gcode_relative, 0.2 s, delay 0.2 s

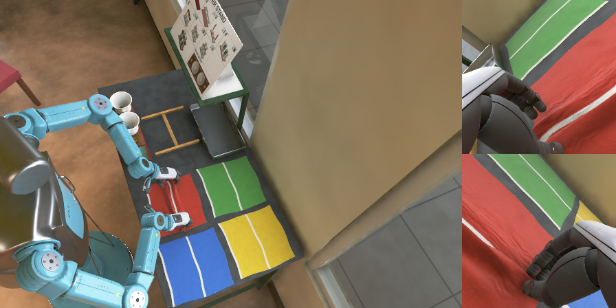R 490 -123 15, 1 0 -100, 100 0 1, 6, tips 15 38 124, 21 59 125, 4 60 125. L 504 73 29, 1 0 -100, -100 1 -1, 45, tips 15 -17 124, 21 -77 125, 4 -78 125. Base. Camera 347 -605 1500, 28 42 -86, 91 -39 10

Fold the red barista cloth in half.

T1 G91 G1 X0.0 Y0.0 Z0.0 A0.0 B0.0 C0.0 S8.8
T2 G91 G1 X0.4 Y-0.5 Z-3.7 A0.0 B0.0 C0.0 S16.4
T2 M100 (thumb) 0.6 -6.8 -1.4
T2 M100 (index) -0.5 5.0 -0.9
T2 M100 (middle) 0.0 4.5 -0.5
